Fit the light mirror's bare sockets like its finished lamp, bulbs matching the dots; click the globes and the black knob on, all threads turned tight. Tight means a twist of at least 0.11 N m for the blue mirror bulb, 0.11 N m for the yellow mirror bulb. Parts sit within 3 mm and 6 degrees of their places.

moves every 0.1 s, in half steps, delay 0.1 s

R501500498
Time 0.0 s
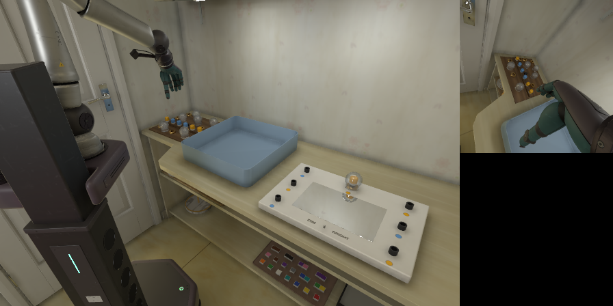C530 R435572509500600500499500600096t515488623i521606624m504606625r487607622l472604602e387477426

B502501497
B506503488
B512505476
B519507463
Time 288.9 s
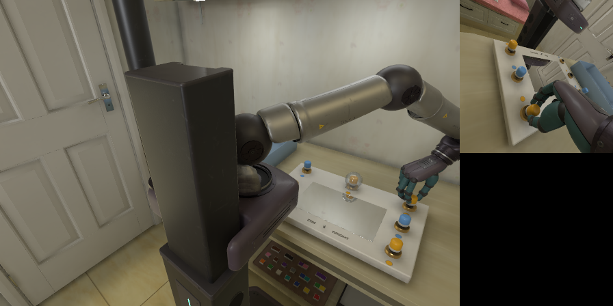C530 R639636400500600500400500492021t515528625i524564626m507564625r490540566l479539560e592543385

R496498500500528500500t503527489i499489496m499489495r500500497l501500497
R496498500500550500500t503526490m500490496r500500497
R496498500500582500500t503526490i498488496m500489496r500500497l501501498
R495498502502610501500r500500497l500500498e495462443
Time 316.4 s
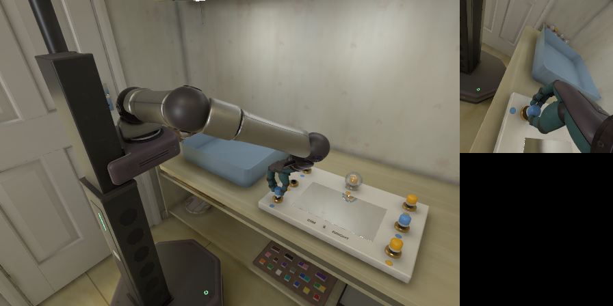C530 R537635415500600500445500584018t515529624i524560625m506563625r490543556l478542551e477546376

R502498501500478500500t500496500i499504500m500504500
R501500503500448500500t500494500i500508500m500506500r500499502l500499501
R499500502500412500500t500497500i500508500r500498506l500498505
R499500502500384500500t500499500i500505500r500499504l500499504
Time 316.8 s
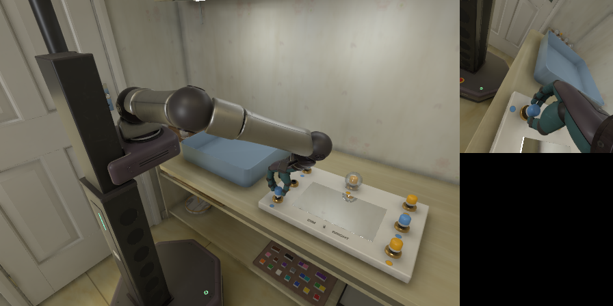C530 R537635415500600500436500577028t515524624i523566625m506567625r490543556l478541551e480547378

R499498502500368500500i500501500r500498504l500499503
R499498502499362502500m501500500r500499505l500500502
R499496502497360501500e537484553
R499496502497358501500l501500502
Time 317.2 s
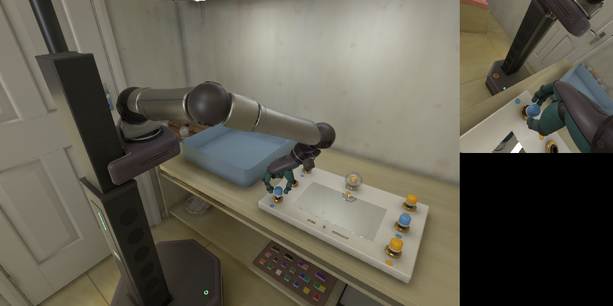C530 R537635416501600501401500511032t515523624i523570625m506570625r490540564l478540556e491546390

R498496499498358499500r500500502
R498498499499358502500l500500502
R497498501499358502500l500500502
R499498502499358502500
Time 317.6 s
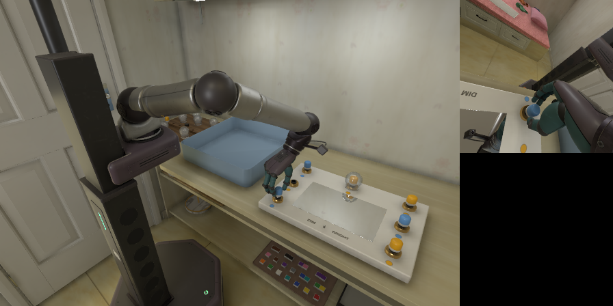C530 R537635415500600501422501438032t515523624i523570625m507570625r490540566l478540558e492540394

R499496502498358499500e471444491
R497498501498360499500
R497498501500360500500
R496498503500360500500e439444462
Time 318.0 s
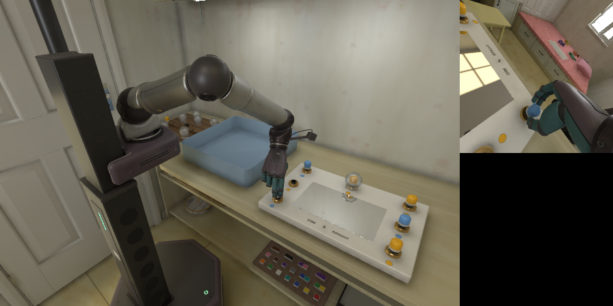C530 R537635415500600500479500402032t515523624i523570625m507570625r490540566l478539559e488533393

R496496503500358500500
R495498502498358499500e417452447
R496498503498358499500e420434472
R495498504499358497500e433414506
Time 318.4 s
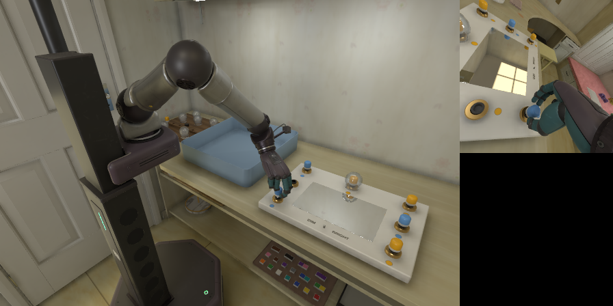C530 R538635415500600500553501416032t515523624i523570625m507570625r490540566l478539559e478524387

R494498503500360500500
R492498502502360501500
R491498500502360501500
R493498496500358500500
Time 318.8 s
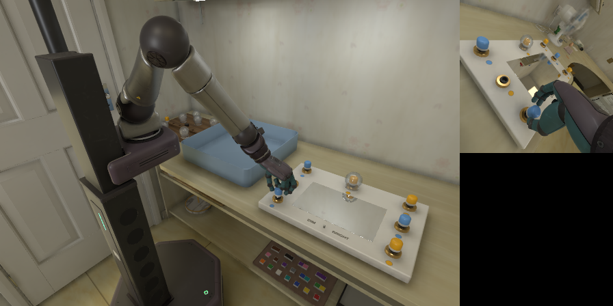C530 R538635416500600500597500477032t515523624i523570625m507570625r490540566l478540559e468513386

R494498494500358500500
R496500495500360500500e504528480
R497500494500360500500
R498498495502360501500
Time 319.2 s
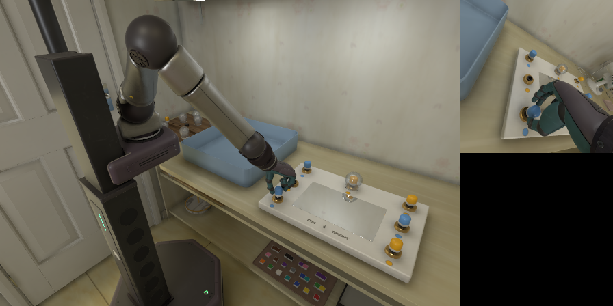C530 R537635416500600499579500561032t515523624i523570625m507570625r490540566l478540559e464515382

R498498495502360501500
R500498496502360501500
R499498497500360500500
R501498498500360500500
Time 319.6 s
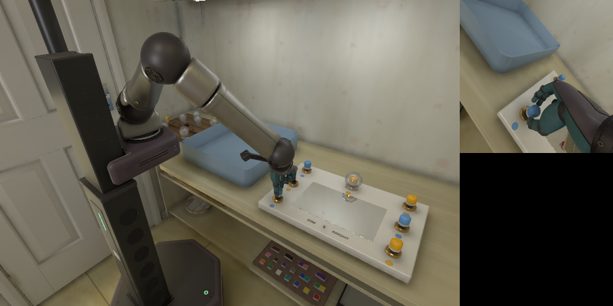C530 R537635416500600500523500597032t515523624i523570625m507570625r490540566l478540559e471522382

R501500498500360500500
R503500499499360502500
R504498500499360502500
R504498502499360502500e570536568
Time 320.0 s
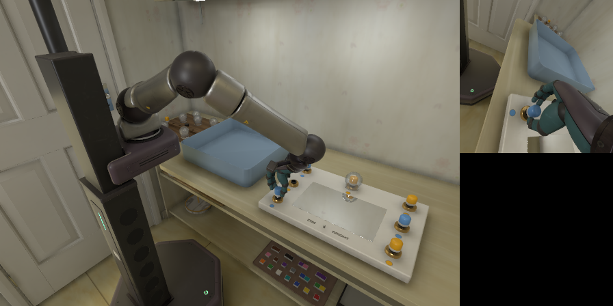C530 R536635415501600500448500585032t515523624i523570625m507570625r490540566l478540559e483531387

R503498504499360502500
R503498504499372502500
R503498504499390502500
R501498503499404502500e514508519
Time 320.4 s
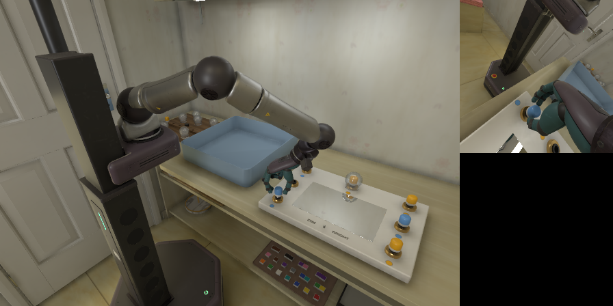C530 R537635415500600500402500518032t515523624i523570625m507570625r490540566l478540559e493535400

R501498503500422500500e501532482
R501498503500450500500
Re495524479
hold
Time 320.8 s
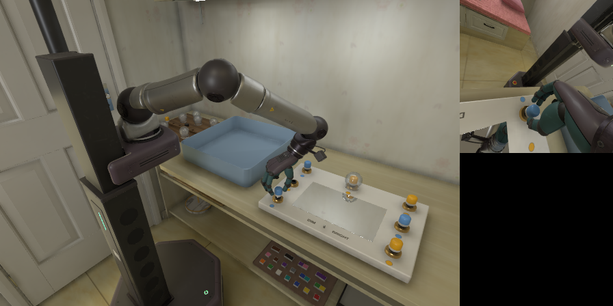C530 R537635416500600501402500480032t515523624i523570625m507570625r490540566l478540559e494538398

hold
hold
hold
R498500499t500509500i500495500m500495500
R496500498t500510500
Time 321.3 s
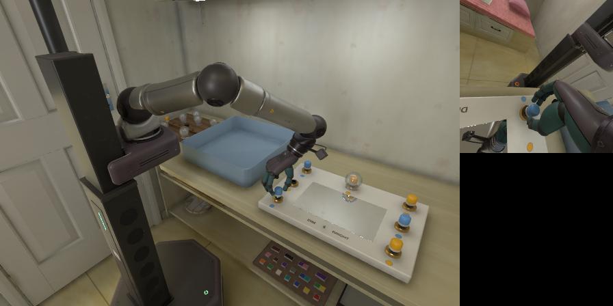C530 R537635416500600500403500476032t515523624i523570625m507570625r490540566l478540559e493539397

Rt500504500i500495500m500494500
R496498498500502500500t500498500i500495500m500495500
R496498500500504500500t501502500i501500500m500499500
R497498501500510500500t501513497i500496499m499496498r500500498l501500499
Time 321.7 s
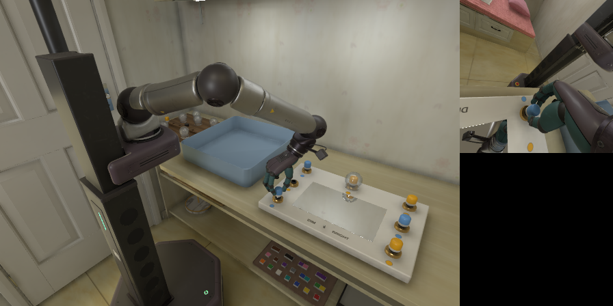C530 R537635415500600500403500477022t514526625i524564625m507563626r490540566l478540559e493539397

R498500499500528500500t503524493i499492497m499492496r500500497l500500497
R497500501500550500500t503528489i498489496m499488494r500500497l501500497
R496500500500584500500t503526490r500500497
R496500500500614500500t504527490i498488496m500488495r500500497l501501498e469518449
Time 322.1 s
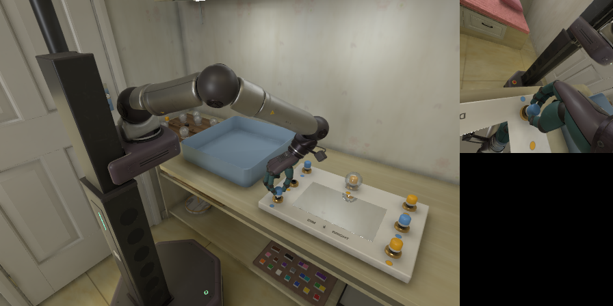C530 R537635416500600500401500489018t514530624i524563625m506563625r490540564l479540557e493540396

R495498502500634500500r500500497l500500498
R495498502500644500500r500500497l500500498
R495500502502646501500r500500497l500500498
R496500503502648501500e413478422
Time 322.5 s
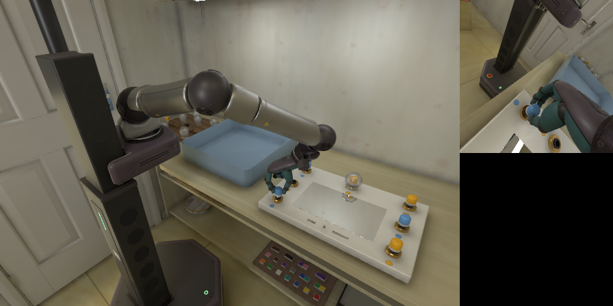C530 R537635416500600499414501552017t514530624i524562625m506562625r491540560l479540554e487541388

R496500503502650501500i498490497r500501498l500501498
R496498503502650501500
R498498504503650499500e413426468
R498498504503650499500r499501499l500501499e430406498
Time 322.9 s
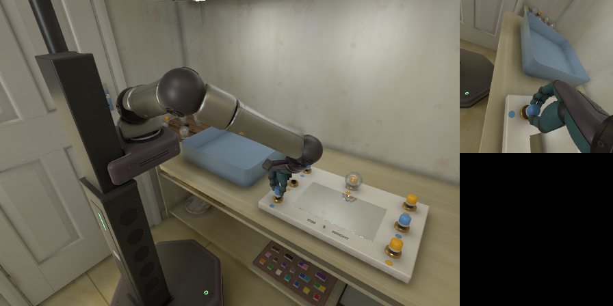C530 R537635416500600499488501599017t514530624i524562625m506562625r491540557l479541552e470533375

R498500504503650499500
R499500502502650501500t504526491m499490496r499501499
R499500502500650500500i498491497r500502499
R499500502500650500500t505525491i498492497
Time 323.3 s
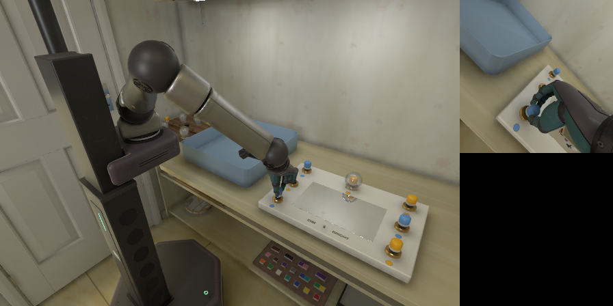C530 R537635416500600500556500583017t514529624i524561625m506562625r490541556l478542551e463522377

R499500502500650500500m500491496
R500500500500648500500t505524492
R500498500498648499500e567452606
R498498499496648498500t505526491
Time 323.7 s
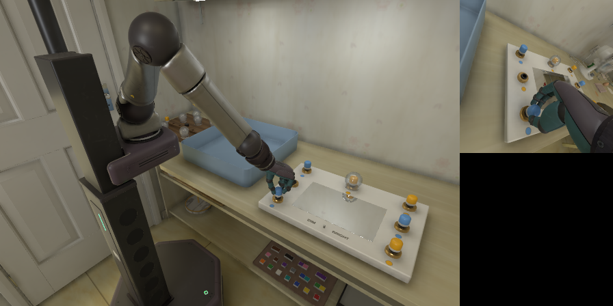C530 R537635416499600502600501507018t513529624i523561624m506562625r490543556l478542551e468509391

R498498499496648500500e577488604
R498498499497648501500
R498500499497650501500e572522576
R498500499497650501500
